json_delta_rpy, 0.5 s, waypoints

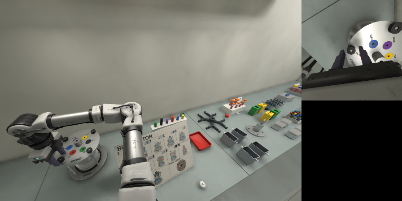R 629 292 208, 0 -1 -100, 99 -16 0, 43. Base. Camera 253 -30 700, 78 -28 -56, -34 -94 0

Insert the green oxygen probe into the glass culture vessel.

{"arm": {"position": {"x": 0.1, "y": -0.1, "z": -9.1}, "rotation": {"roll": 0.3, "pitch": 0.1, "yaw": 0.0}}, "base": {"forward": -0.1, "left": 0.1, "turn_left": 0.0}}
